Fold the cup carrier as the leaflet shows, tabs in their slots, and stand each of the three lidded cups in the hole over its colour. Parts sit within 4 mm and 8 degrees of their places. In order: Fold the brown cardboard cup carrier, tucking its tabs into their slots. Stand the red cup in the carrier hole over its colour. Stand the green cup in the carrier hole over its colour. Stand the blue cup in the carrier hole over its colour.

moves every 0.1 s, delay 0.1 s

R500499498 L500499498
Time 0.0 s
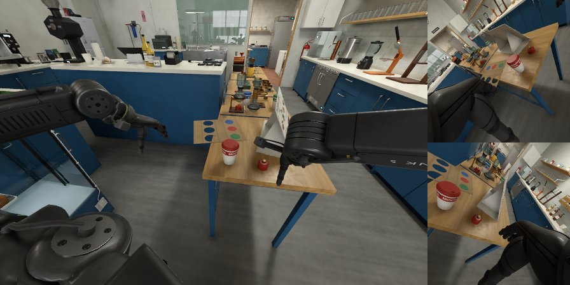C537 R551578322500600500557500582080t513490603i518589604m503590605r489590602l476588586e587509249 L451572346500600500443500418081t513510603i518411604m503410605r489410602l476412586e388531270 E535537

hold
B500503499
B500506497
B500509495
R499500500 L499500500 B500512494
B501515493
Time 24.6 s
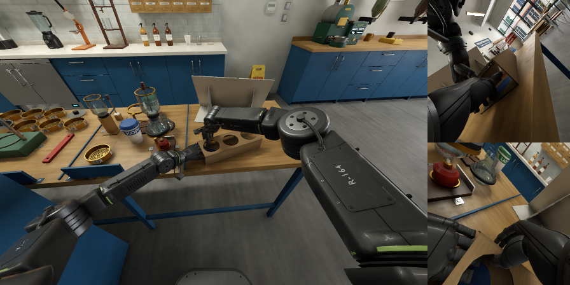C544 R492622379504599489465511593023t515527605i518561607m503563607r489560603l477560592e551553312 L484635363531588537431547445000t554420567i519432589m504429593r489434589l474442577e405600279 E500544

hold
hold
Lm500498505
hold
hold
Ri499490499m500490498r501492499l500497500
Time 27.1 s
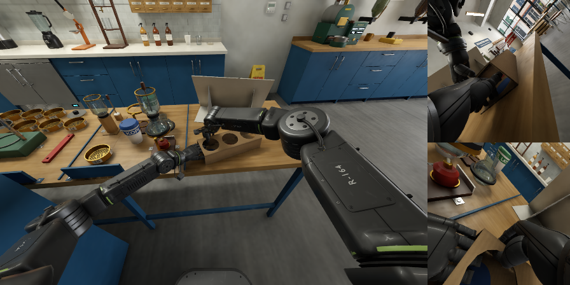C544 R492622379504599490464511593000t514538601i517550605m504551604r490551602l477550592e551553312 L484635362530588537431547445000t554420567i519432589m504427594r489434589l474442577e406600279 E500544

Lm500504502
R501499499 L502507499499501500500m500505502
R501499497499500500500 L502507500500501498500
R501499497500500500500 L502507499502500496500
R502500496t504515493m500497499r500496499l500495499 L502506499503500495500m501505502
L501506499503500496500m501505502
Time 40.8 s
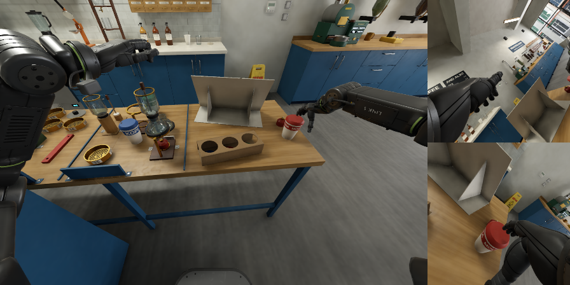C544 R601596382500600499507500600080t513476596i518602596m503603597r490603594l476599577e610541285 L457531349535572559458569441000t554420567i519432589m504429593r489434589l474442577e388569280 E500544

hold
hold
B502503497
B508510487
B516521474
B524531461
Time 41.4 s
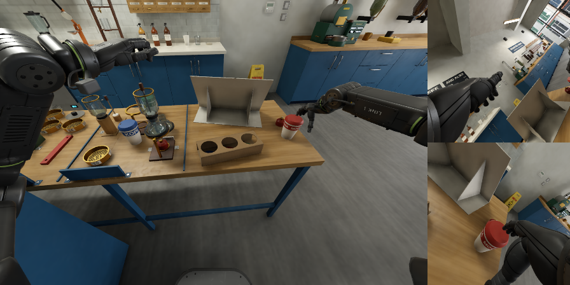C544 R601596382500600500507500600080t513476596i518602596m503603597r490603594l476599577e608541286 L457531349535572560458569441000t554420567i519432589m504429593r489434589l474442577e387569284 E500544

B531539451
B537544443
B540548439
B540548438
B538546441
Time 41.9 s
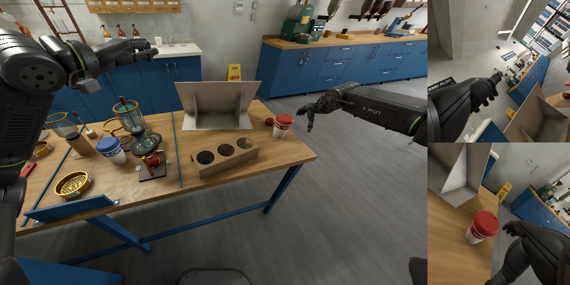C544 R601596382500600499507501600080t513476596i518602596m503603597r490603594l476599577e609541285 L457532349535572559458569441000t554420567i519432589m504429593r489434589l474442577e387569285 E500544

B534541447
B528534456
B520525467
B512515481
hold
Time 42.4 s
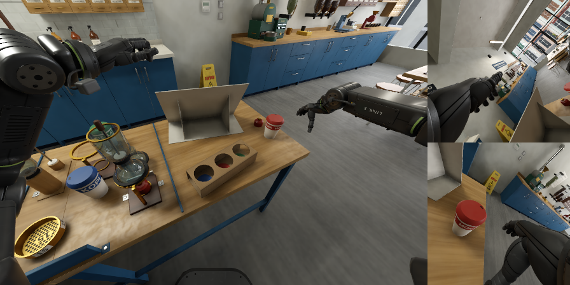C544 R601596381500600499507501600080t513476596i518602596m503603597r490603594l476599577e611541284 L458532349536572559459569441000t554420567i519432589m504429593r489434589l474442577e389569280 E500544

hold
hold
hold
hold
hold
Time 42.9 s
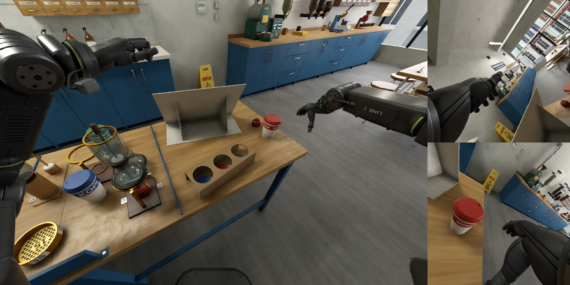C544 R601596382500600500507500600080t513476596i518602596m503603597r490603594l476599577e610541285 L457531349535572559458569441000t554420567i519432589m504429593r489434589l474442577e388569280 E500544

hold
hold
hold
hold
hold
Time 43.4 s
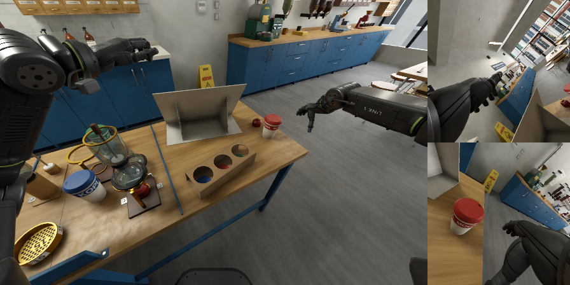C544 R601596382500600499507501600080t513476596i518602596m503603597r490603594l476599577e610541285 L457531349535572559458569441000t554420567i519432589m504429593r489434589l474442577e388569280 E500544

E505500
E524500
E548500
E563500
E557500
hold
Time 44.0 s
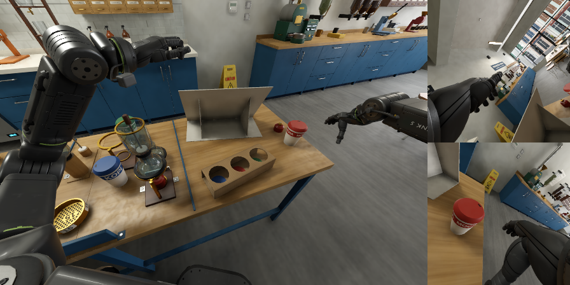C544 R632596357500600499529500596080t513476596i518602596m503603597r490603594l476599577e620541260 L484531356548572550447569451000t554420567i519432589m504429593r489434589l474442577e402569303 E513544

hold
hold
hold
hold
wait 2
R486494515500502500500
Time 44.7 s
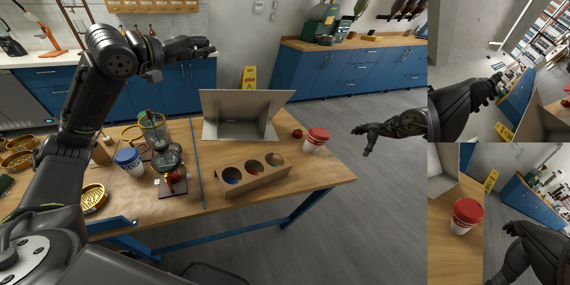C544 R639596349500600499534501594080t513476596i518602596m503603597r490603594l476599577e621541253 L492531356550572547444569454000t554420567i519432589m504429593r489434589l474442577e406569309 E516544

R473489531500505500500
R463486544500507500500
R460485547501507500500
R462487544501507500500
R466490539501506500500
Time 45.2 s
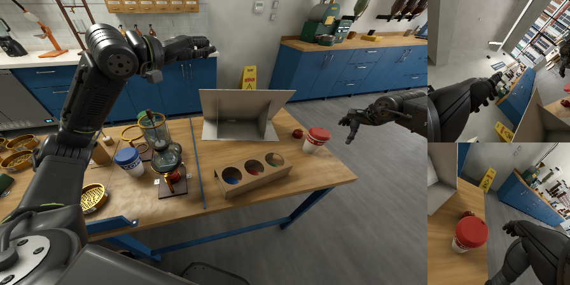C544 R627591363500600499541501591080t513476596i518603596m503603597r490603594l476599577e612539267 L492532356550572547444569454000t554420567i519432589m504429593r489434589l474442577e406569309 E516544

R471497532501505500500
R477504526501504499500
R485512516
R492516508
R497514502
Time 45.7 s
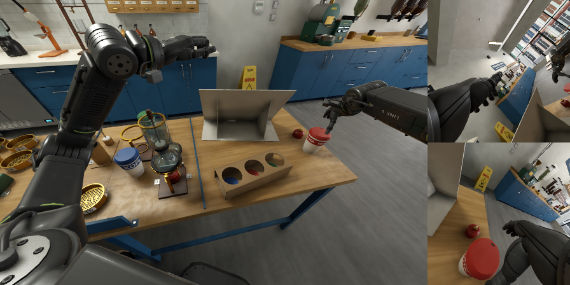C544 R619593373500600500546500589080t513476596i518603596m503603597r490603594l476599577e603541277 L492531356550572547444569454000t554420567i519432589m504429593r489434589l474442577e407569309 E516544

hold
hold
hold
hold
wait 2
R500499498
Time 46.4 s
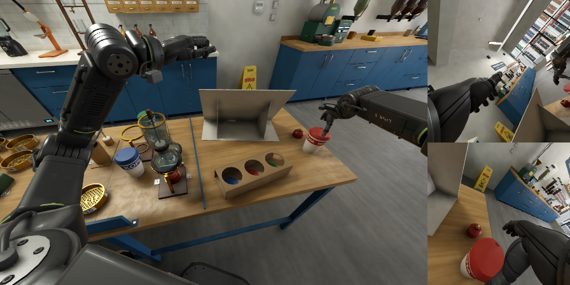C544 R618595374500600500546500589080t513476596i518603596m503603597r490603594l476599577e602542277 L492531356550572547444569454000t554420567i519432589m504429593r489434589l474442577e406569309 E516544

R501499498
hold
hold
R500499498
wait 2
R499510497
R499520497
R500528497
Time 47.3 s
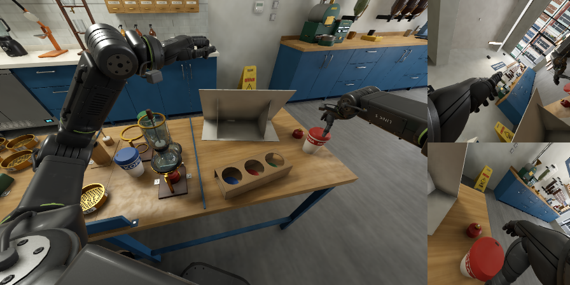C544 R619598373500600500546500589080t513476596i518603596m503603597r490603594l476599577e603543277 L492531356550572547444569455000t554420567i519432589m504429593r489434589l474442577e406569309 E516544

R500529498
R500527498
R499522498
R500518498
R500513498
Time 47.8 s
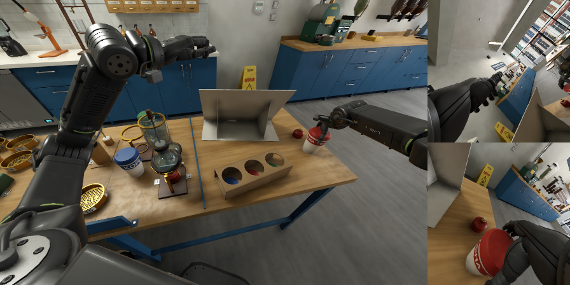C544 R619608373500600500546500589080t513476596i518603596m503603597r490603594l476599577e603548278 L492531356550572547444569454000t554420567i519432589m504429593r489434589l474442577e406569309 E516544

R500509498
hold
hold
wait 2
Rt500505503i500494504m500496504r500495504l500495504
Rt500511506i500489507m500490507r500489507l500490508
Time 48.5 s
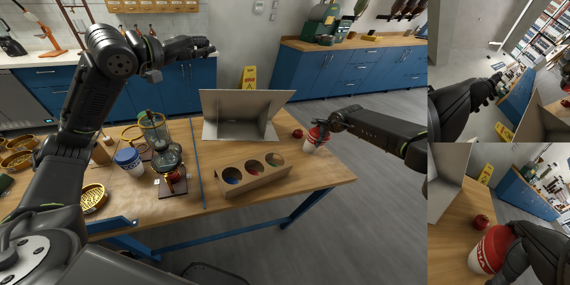C544 R619611373500600500546500589080t513476596i518602596m503603597r490603594l476599577e603549278 L492531356550572547444569454000t554420567i519432589m504429593r489434589l474442577e406569309 E516544

Rt500512507i500489507m500488508r500488507l500489508
Ri500502498m500487505r500487505l500490506
Rt501497498m500487502r500488502l500490505
Rt501493495m500488501r500489501l500489504
Rr500488500l500501500
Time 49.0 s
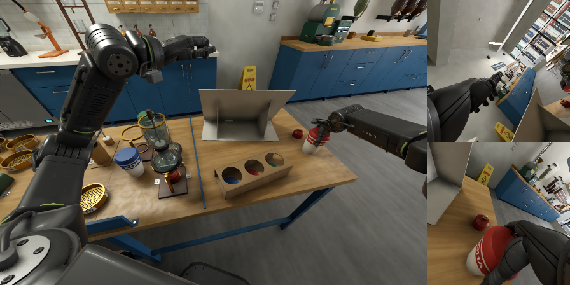C544 R619610373501600501546499589080t513482600i518600597m503585605r490584602l477580590e603549278 L492531356550572547444569455000t554420567i519432589m504429593r489434589l474442577e406569309 E516544

Rt499515506i500495503m500501500r500505500l500509496
Rt499531510i499490505m500502500l500512494
Rt500537509i499488505m501500500l500506497
Rt501526505m501493500r500496501
Rt502519503m501491501r500490502
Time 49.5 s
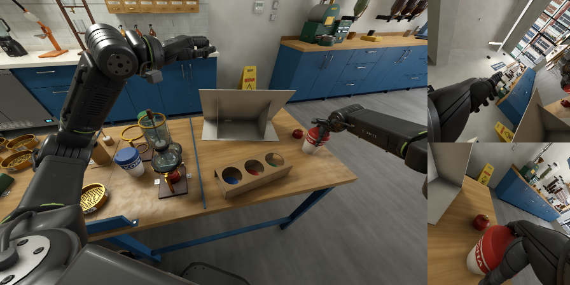C544 R619610373500600500546500589080t512493604i518597599m503588605r489588602l477586587e603549279 L492531356550572547444569455000t554420567i519432589m504429593r489434589l474442577e407569309 E516544

Ri499490504l500499501
R500501499500500500500t500517503m500491501r501495501
R499501499m500491501r501498500
hold
Rt498519503m501491501
R500496499
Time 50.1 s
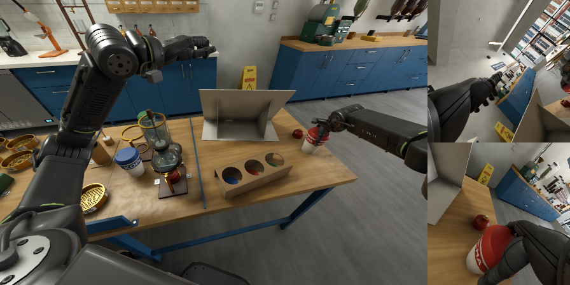C544 R619610373500600500546500589080t514492604i517596599m502586605r489584602l477585587e603549279 L492531356550572547444569455000t554420567i519432589m504429593r489434589l474442577e407569309 E516544

R500488499
R500477499
R500464498
R499452498t498517502i500491503
R499441498e496473498
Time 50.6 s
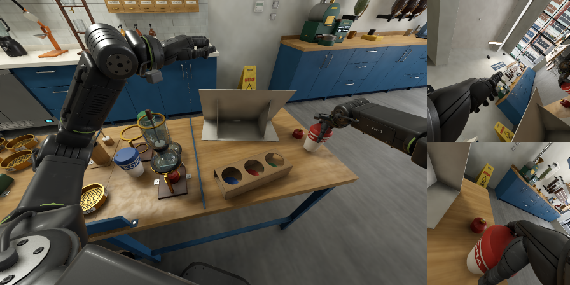C544 R619602373500600500546500589080t513492604i518596600m503587605r490584602l477585587e603545277 L492531356550572547444569454000t554420567i519432589m504429593r489434589l474442577e406569309 E516544

R495436496500499500500
R488434493500497500500
R476441487500493500500
R462454479500488500500
R449470473500484500500
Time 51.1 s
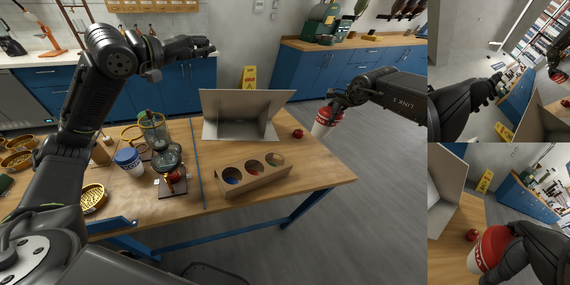C544 R613579370500600500541500591080t513494604i518595600m503586606r490584602l477585587e604532272 L492531356550572547444569454000t554420567i519432589m504429593r489434589l474442577e406569309 E516544

R441483468500481500500
R438491467500479500500
R436496466500479501500
R435498466500478501500e508491484
R435499466500478501500e505491488
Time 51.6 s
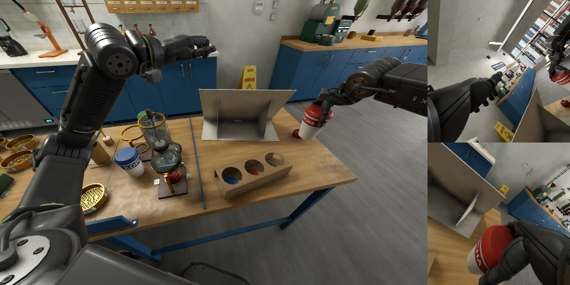C544 R589575358501600501515499599080t513494604i518595600m503586606r490584602l477585587e610526263 L492531356550572547444569454000t554420567i519432589m504429593r489434589l474442577e406569309 E516544

R435499466500478501500
R435499466500479501500t498515502r500497501
R435500466499479501500
R436500466499479501500
R437501467499479501500
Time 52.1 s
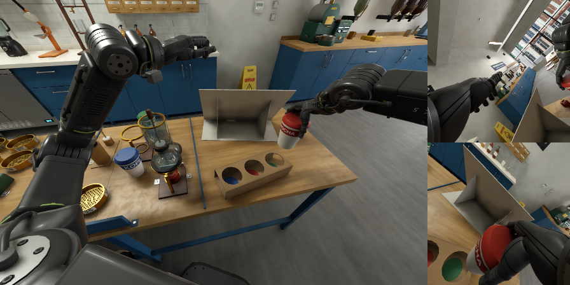C544 R564575346500600501487499599080t513494604i518595600m503586606r489584603l477585587e611523260 L492531356550572547444569454000t554420567i519432589m504429593r489434589l474442577e406569309 E516544

R439504468500479501500e492495507
R445511471500482501500
R454520475500485501500t497514502
R467528482500489501500
R481532489
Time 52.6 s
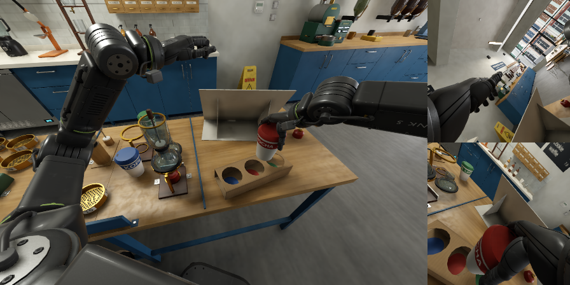C544 R545580335500600501465500594080t512493604i518595600m503586606r489584603l477585587e608523263 L492531356550572547444569454000t554420567i519432589m504429593r489434589l474442577e407569309 E516544

R491531494
R497528496
R499521498500500500500
R500512498
hold
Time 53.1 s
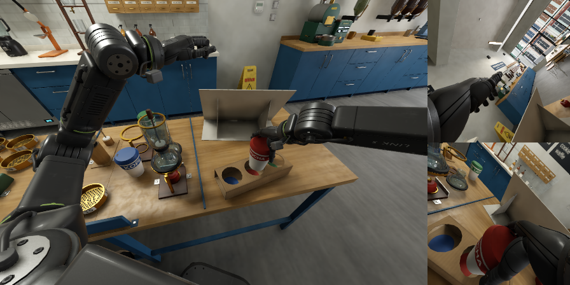C544 R542591334500600500462500593080t512493604i518595600m503586606r489584603l477585587e608527266 L492531356550572547444569454000t554420567i519432589m504429593r489434589l474442577e406569309 E516544

Rt499514503i499492503m501490501r501496501
hold
hold
Rt500516503
R499504500
R498514501
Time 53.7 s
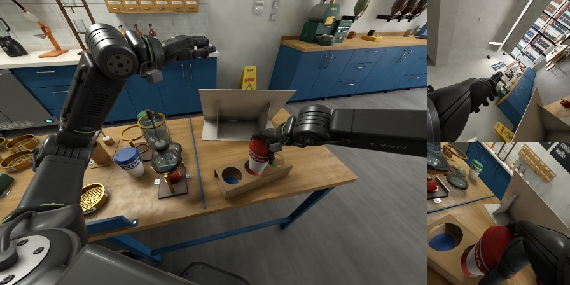C544 R542591334500600500462500593080t513491603i518594600m503585606r490583603l477585587e608528267 L492531356550572547444569454000t554420567i519432589m504429593r489434589l474442577e407569309 E516544

R497524501
R497529501
R498530500e496514511
R499529500
R500525499
